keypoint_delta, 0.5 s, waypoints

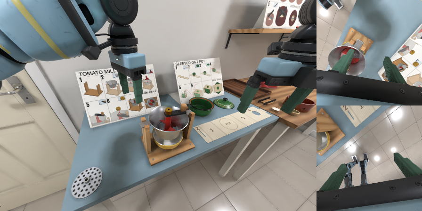R 286 166 234, 0 100 0, 100 0 0, 110. L -84 161 302, 0 100 1, -67 -1 74, 70. Head 0 34. Camera 429, 0 56 83, 100 0 0

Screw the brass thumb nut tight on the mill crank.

R500500500 L494499500499501499499501499 E500500
